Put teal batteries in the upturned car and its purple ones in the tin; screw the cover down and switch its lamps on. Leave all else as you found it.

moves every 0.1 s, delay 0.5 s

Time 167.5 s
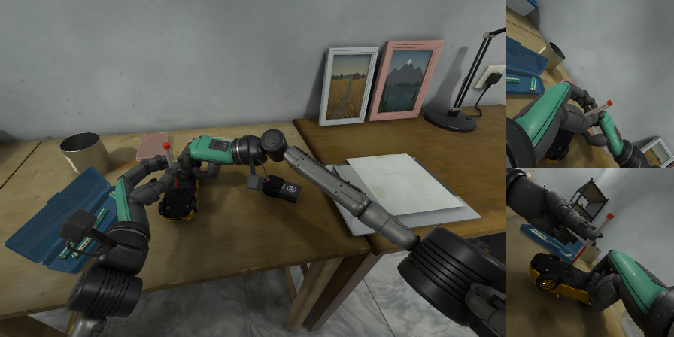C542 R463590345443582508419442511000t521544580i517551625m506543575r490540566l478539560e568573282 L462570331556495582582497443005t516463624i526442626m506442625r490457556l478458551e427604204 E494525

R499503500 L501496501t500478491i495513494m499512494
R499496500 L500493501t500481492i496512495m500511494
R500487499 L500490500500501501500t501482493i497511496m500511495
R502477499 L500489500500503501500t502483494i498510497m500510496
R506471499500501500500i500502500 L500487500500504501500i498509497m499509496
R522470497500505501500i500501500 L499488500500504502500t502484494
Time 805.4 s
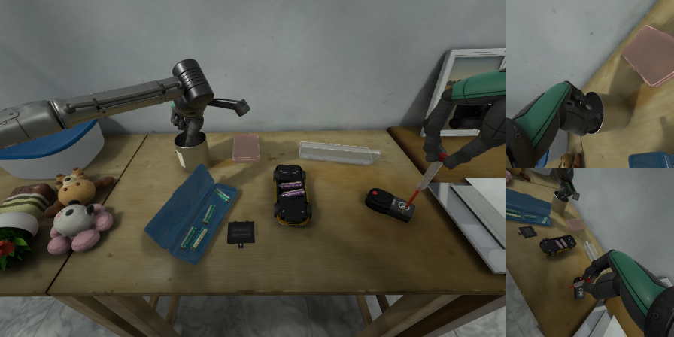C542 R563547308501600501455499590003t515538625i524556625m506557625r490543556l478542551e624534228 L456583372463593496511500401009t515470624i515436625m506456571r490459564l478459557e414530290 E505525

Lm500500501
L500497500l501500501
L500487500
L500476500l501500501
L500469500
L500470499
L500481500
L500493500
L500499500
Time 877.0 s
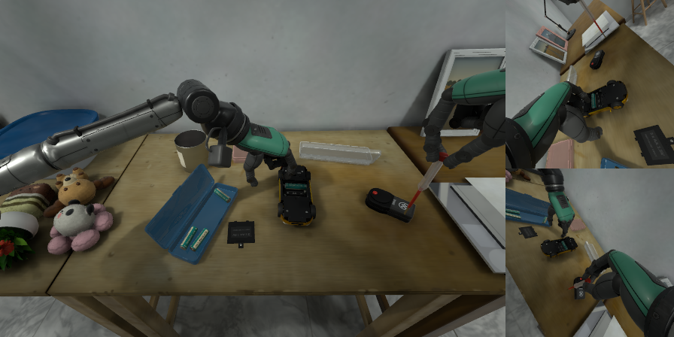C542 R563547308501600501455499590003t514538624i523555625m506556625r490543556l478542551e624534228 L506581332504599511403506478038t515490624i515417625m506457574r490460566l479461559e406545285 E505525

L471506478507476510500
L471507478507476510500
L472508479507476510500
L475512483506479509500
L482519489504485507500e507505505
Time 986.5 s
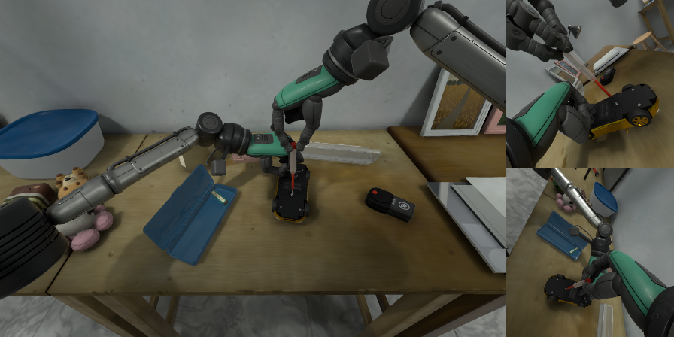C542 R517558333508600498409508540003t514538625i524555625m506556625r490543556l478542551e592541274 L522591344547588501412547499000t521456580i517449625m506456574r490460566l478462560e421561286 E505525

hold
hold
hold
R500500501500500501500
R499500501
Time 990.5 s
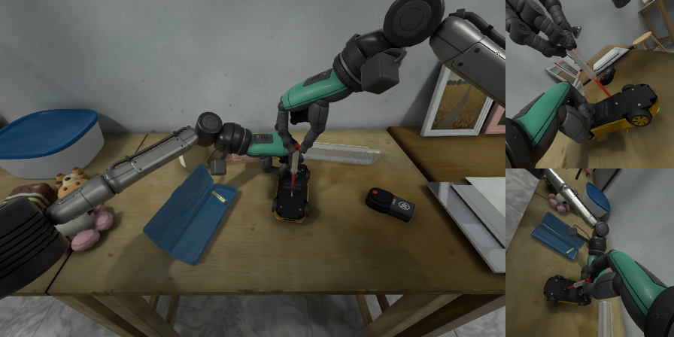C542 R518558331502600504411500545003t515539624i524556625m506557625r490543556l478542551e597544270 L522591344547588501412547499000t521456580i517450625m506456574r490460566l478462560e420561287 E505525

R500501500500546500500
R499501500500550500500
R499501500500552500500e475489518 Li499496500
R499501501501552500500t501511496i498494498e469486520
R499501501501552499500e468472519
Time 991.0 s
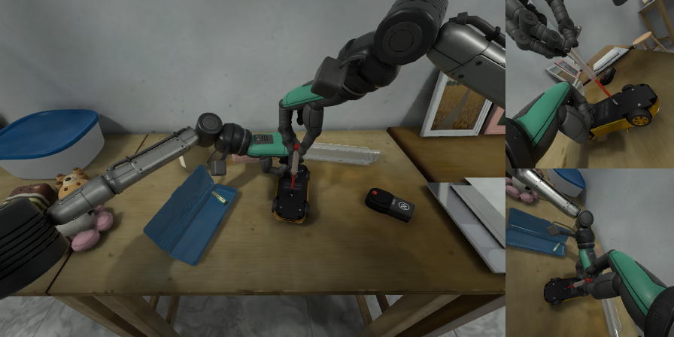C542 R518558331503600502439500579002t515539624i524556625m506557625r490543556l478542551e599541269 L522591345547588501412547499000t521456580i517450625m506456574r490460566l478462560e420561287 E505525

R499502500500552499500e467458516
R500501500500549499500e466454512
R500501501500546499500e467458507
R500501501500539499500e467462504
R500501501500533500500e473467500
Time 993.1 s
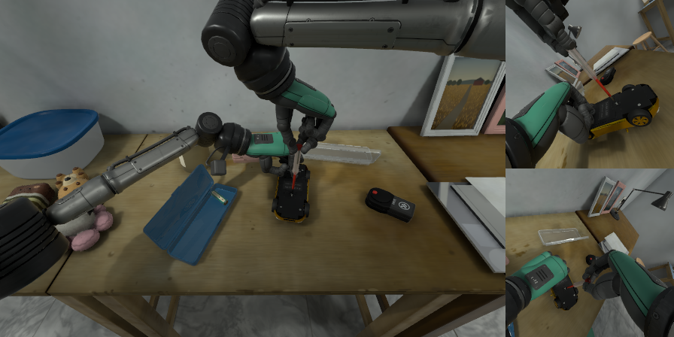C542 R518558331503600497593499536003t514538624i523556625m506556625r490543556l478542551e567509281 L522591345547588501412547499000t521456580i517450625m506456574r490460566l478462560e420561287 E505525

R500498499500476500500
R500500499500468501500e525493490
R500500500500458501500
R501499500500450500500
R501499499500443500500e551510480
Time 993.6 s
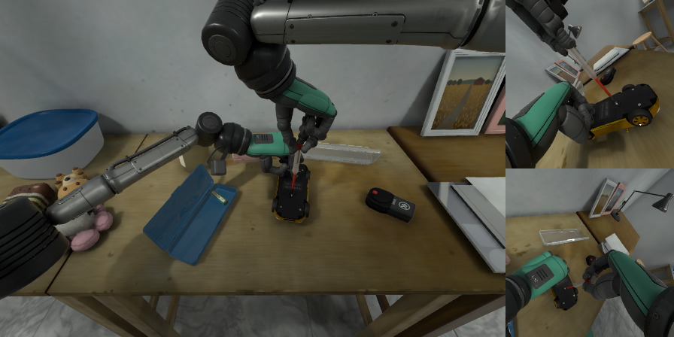C542 R518557331503600498592498540003t514538624i523556625m506557625r490543556l478542551e567506280 L522591344547588501412547499000t521456580i517450625m506456574r490460566l478462560e420561286 E505525

R501500499500439501500
R501500499500438501500e548520476
R501500500500440501500
R501499501500443501500
R501499501500445501500e517521492
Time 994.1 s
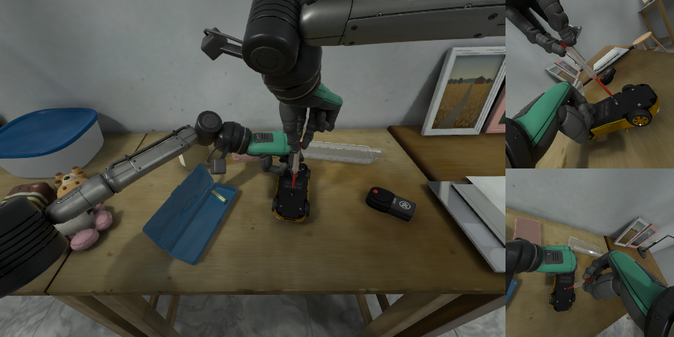C542 R518557331504600499552499585003t515538624i523556625m506557625r490543556l478542551e581503274 L522590344547588501412547499000t521456580i517450625m506456574r490460566l478462560e420561286 E505525

R501499501501447501500
R501499501501448502500e499532509
R501501501500447501500t502511496i499494498m500494497
R501502502499446501500
R500500501499447501500
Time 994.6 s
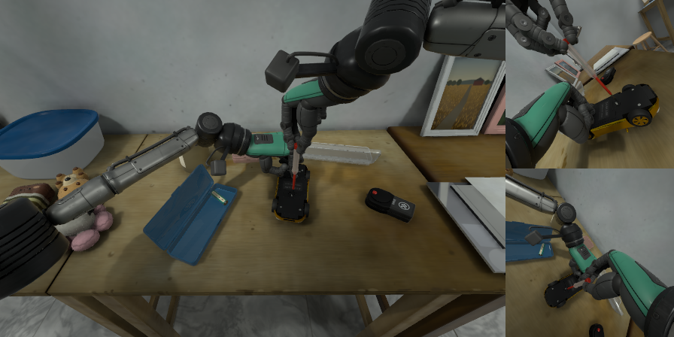C542 R518557331503600502453500588003t515538624i523556625m506557625r490543556l478542551e601513264 L522591345547588501412547499000t521456580i517450625m506456574r490460566l478462560e420561286 E505525

R499500500499453501500
R499500500500461500500
R500500500500471500500
R500500500500480500500
R500500499499489499500
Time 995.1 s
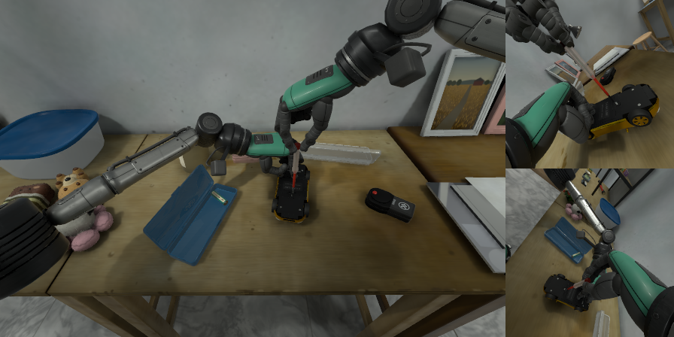C542 R519557331500600504401499516003t515538624i524556625m507556625r490543556l478542551e599526269 L522591345547588501412547499000t521456580i517450625m506456574r490460566l478462560e420561286 E505525

hold
R500500500
hold
hold
R500500500500502500500
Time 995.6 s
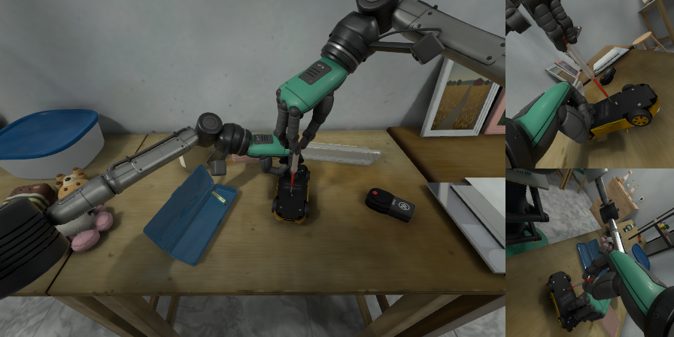C542 R519557331496600503410498456003t515538624i524556625m507556625r490543556l478542551e586529278 L522591345547588501412547499000t521456580i517450625m506456574r490460566l478462560e421561286 E505525

R500500501499504500500
R501500501498506500500
R501500502497507500500
R501501501498506499500
hold
R500500500
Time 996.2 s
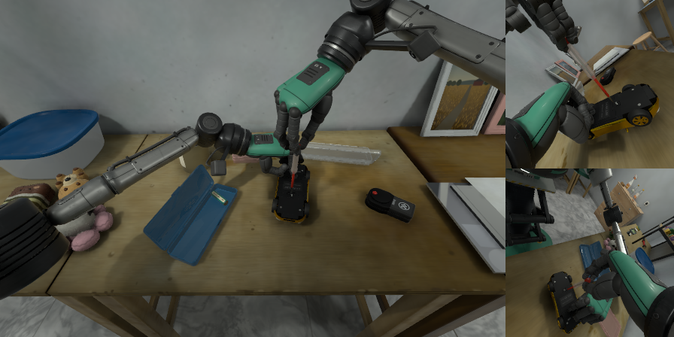C542 R518557331497600503412499453003t515538624i524556625m507556625r490543556l478542551e585529279 L522591345547588501412547499000t521456580i517450625m506456574r490460566l478462560e421561286 E505525

hold
hold
R499500500
R499500499
R499500499
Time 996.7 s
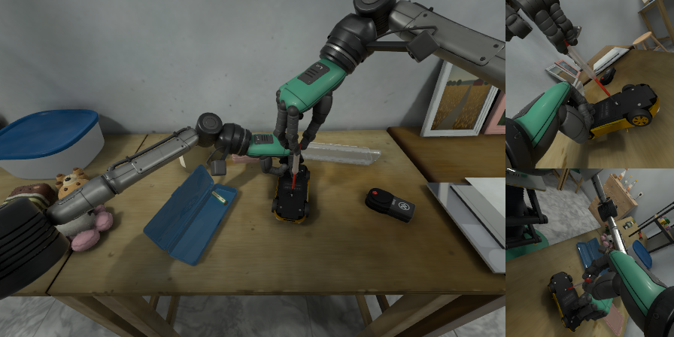C542 R519558332498600500408498461003t515538624i524556626m507556625r490543556l478542551e586529278 L522591345547588501412547499000t521456580i517450625m506456574r490460566l478462560e421561286 E505525

hold
hold
hold
R499500500
Re500497500
hold
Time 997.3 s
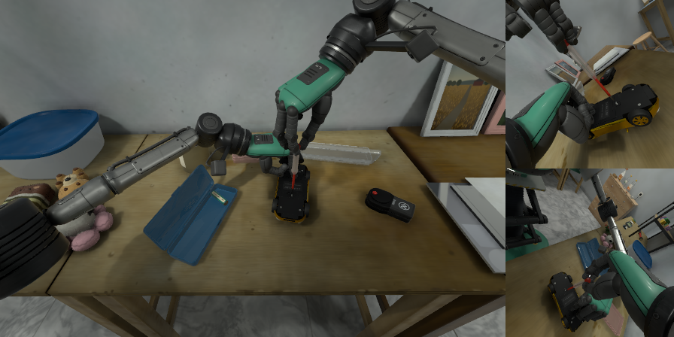C542 R519558331498600500408498461003t515538624i524556626m507556625r490543556l478542551e586529278 L522591345547588501412547499000t521456580i517450625m506456574r490460566l478462560e421561286 E505525

R501500500
R501501500
hold
R500501500
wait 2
R496501500500500498500
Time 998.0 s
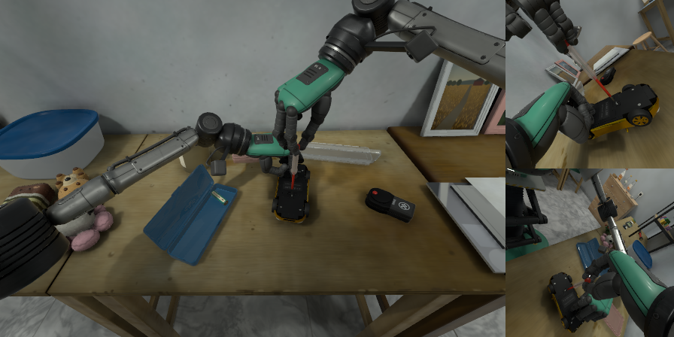C542 R518558331498600500408498461003t515538624i524556625m507556625r490543556l478542551e586528278 L522591345547588501412547499000t521456580i517450625m506456574r490460566l478462560e421561286 E505525

R493501500500501495500
R492502499500505495500
R495502499500508496500
R498501500500504498500
R501501501500498500500t500510497
R510501501500496508500
R519501501500498514500
R517501501500502511500
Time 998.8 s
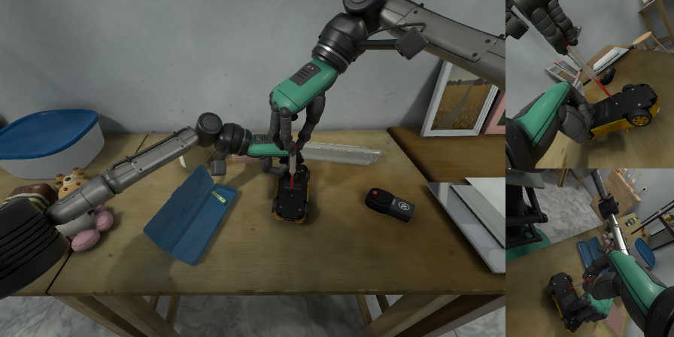C542 R516558331503600500407502464003t515538624i524556625m507556625r490543556l478542551e584528279 L522591345547588501412547499000t521456580i517450625m506456574r490460566l478462560e421561286 E505525

R508501500499502505500
R499501500499495501500e496498502
R499501500500488500500
Li499496500
R499501500500498499500
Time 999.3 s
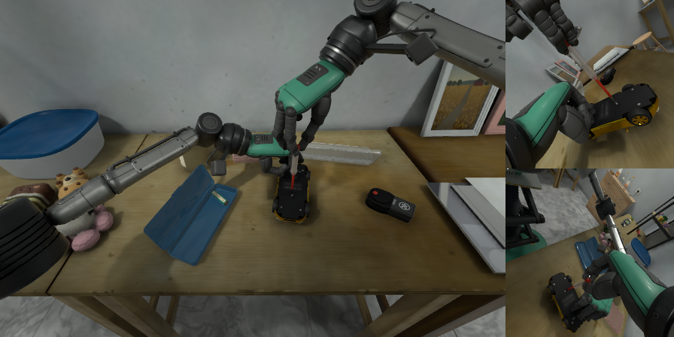C542 R519558331495600500407495465003t515538624i524556625m507556625r490543556l478542551e588530277 L522591345547588501412547499000t521456580i517449625m506456574r490460566l478462560e421561286 E505525

R490501500501502492500
R481500500501501486500
R483501500501498488500
R492501500
R500501500500501499500
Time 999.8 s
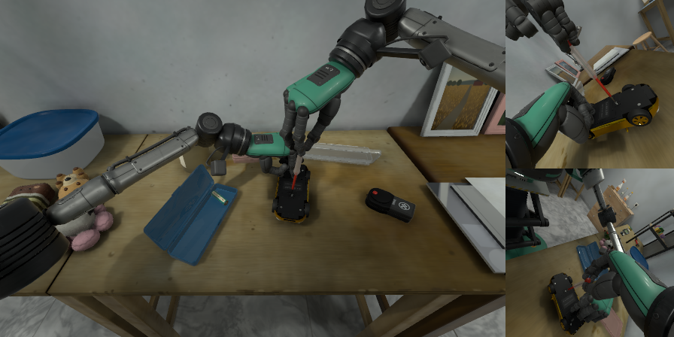C542 R521558331491600499410491457003t515538624i524555625m507556625r490543556l478542551e588531277 L522591345547588501412547499000t521456580i517449625m506456574r490460566l478462560e421561286 E505525

R502500500500505501500
R506500500500505504500
R510500501500503507500
R508500501
R504501500500500503500
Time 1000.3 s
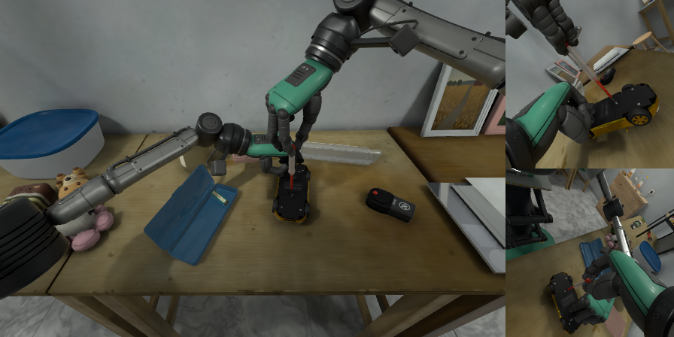C542 R516558331505600500410504457003t515538624i524555625m507556625r490543556l478542551e582527280 L522591345547588501412547499000t521456580i517449625m506456574r490460566l478462560e421561286 E505525

hold
R500501500
hold
R500501500500503500500
R500501500500509500500
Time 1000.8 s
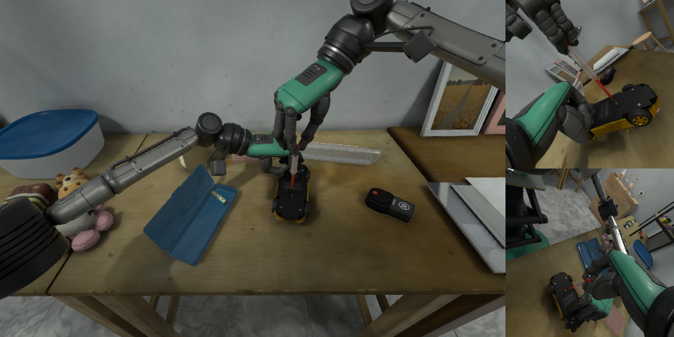C542 R518558331499600500408499462003t515538624i524555625m507556625r490543556l478542551e586529278 L522591345547588501412547499000t521456580i517450625m506456574r490460566l478462560e420561287 E505525

R501501500500516500500t502511497m499495498e516497491
R501501500500524500500
R501501500500532500500
R501501499500540500500 Li500497500
R501501499500546500500e530490476
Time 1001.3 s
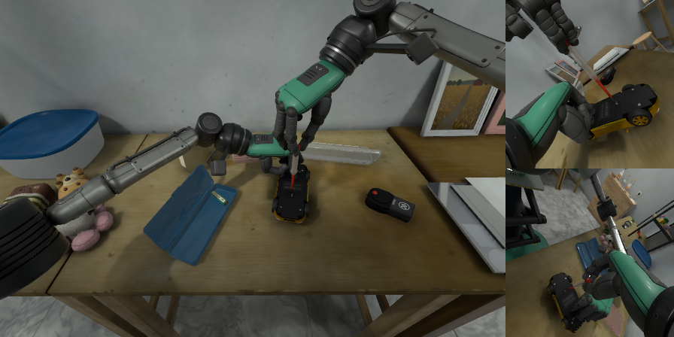C542 R518558331498600500407498464003t515538624i524555625m507556625r490543556l478542551e586529278 L522591345547588501412547499000t521456580i517450625m506456574r490460566l478462560e421561286 E505525

R500501499500551501500
R499501499500553501500
R499501499501554501500 Li499497500
R498501499501554500500e499477496
R498501500500555500500
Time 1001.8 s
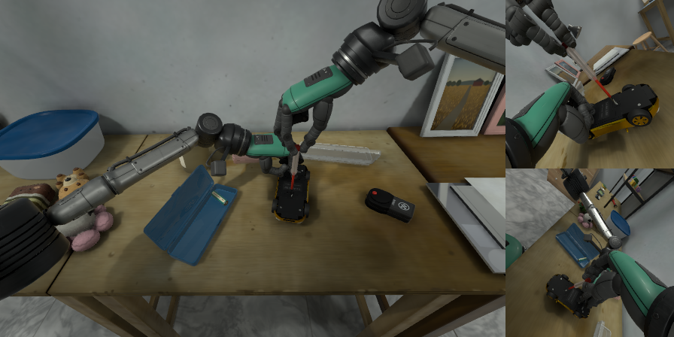C542 R519558331499600501401499515003t515538625i524555625m506556625r490543556l478542551e597528271 L522591345547588501412547499000t521456580i517450625m506456574r490460566l478462560e421561287 E505525

R498501500500555500500
R499501501501555500500e470481519
R499501501501555500500
R499501501501555499500e454483524
R499501501500553499500
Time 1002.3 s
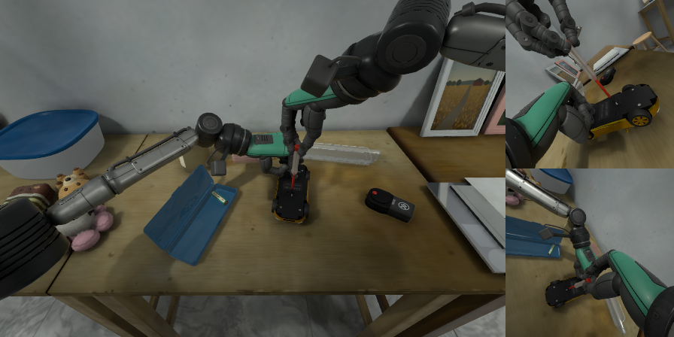C542 R518558331499600502452498588003t515538625i524555625m506556625r490543556l478542551e604519264 L522591345547588501412547499000t521456580i517450625m506456574r490460566l478462560e420561287 E505525

R499501501500550499500e453487518
R499501501500544499500e454480510
R499501500500538499500e458472502
R499501500500530499500e466479500 Li499496500
R500501501500523500500
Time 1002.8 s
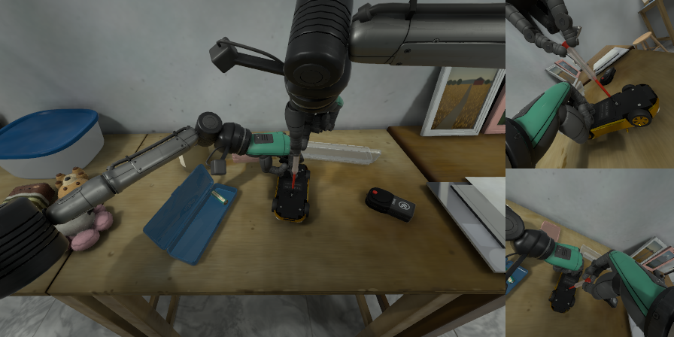C542 R518558331500600503543497590003t515538625i524555625m506556625r490543556l478542551e589510273 L522591345547588501412547499000t521456580i517450625m506456574r490460566l478462560e420561287 E505525

R500501501500514500500
hold
hold
R500501500499500500500
hold
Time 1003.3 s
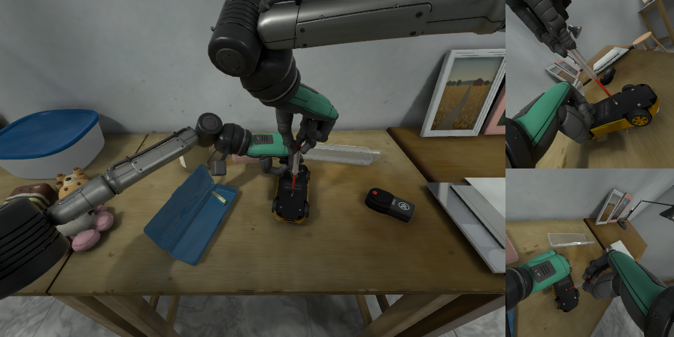C542 R518558331503600502589497545003t515538625i524555625m506556625r490543556l478542551e569501277 L522591345547588501412547499000t521456580i517449625m506456574r490460566l478462560e421561287 E505525

R500501500500500500500
hold
hold
R500499501
R500498501500498500500
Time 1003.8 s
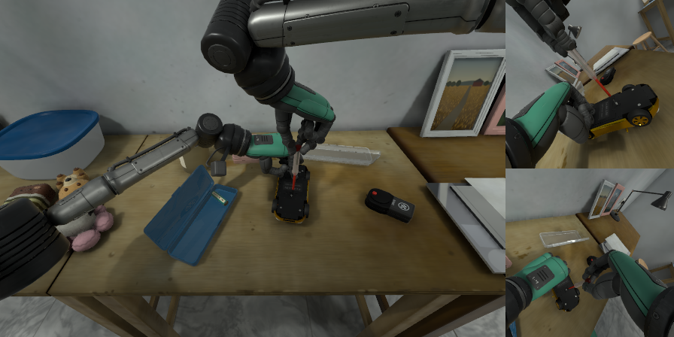C542 R518558331503600502593497536003t515538625i524555625m506556625r490543556l478542551e565501278 L522591345547588501412547499000t521456580i517449625m506456574r490460566l478462560e421561287 E505525

R500497500500493500500e504494496
R500497500500486500500e508488492
R500498499500477500500e516485488
R500498499500468500500
R501500499499459500500
R501500499500451500500t501511496m500496498
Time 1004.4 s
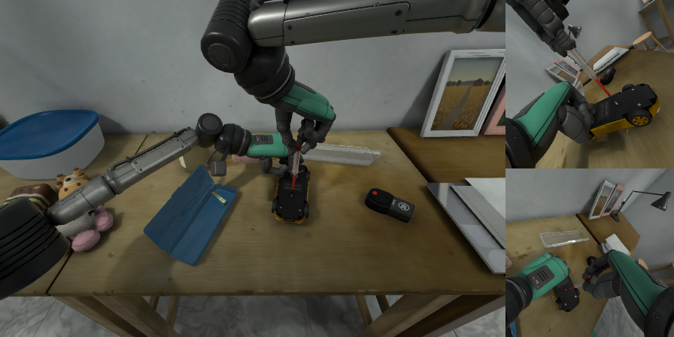C542 R518558331503600502593497538003t515538625i524556625m506556625r490543556l478542551e565501278 L522591345547588501412547499000t521456580i517449625m506456574r490460566l478462560e421561286 E505525

R501500499500445501500 Li500497500
R501500499500441501500e554517478
R501500500500440500500
R501500500501441500500
R501500500500445501500 Li499497500
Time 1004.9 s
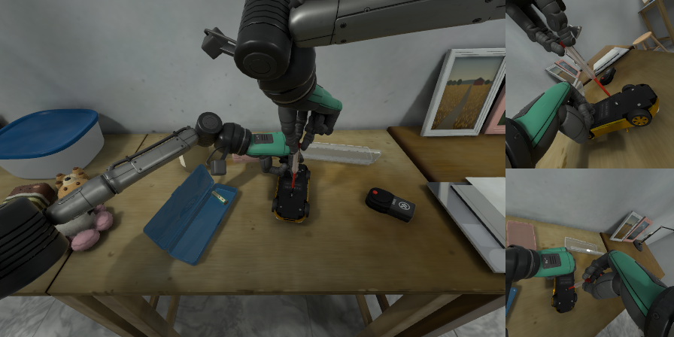C542 R518557331502600502561497579003t515538625i524556625m506556625r490543556l478542551e575496273 L522591345547588501412547499000t521456580i517449625m506456574r490460566l478462560e421561286 E505525

R502499501500448501500 Li499497500
R501499502500450501500
R500500502500451501500e501536511
R500500502500451501500e492541518
R501502501499450500500
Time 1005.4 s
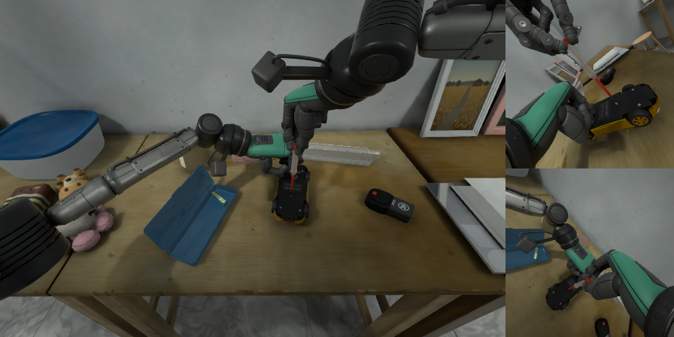C542 R518558331500600503466497594003t515538624i524556625m506556625r490543556l478542551e599506263 L522591345547588501412547499000t521456580i517450625m506456574r490460566l478462560e421561287 E505525

R501500501499449500500
R500501500499453500500
R499500500499460500500
R499500500499470500500
R499500500499478500500
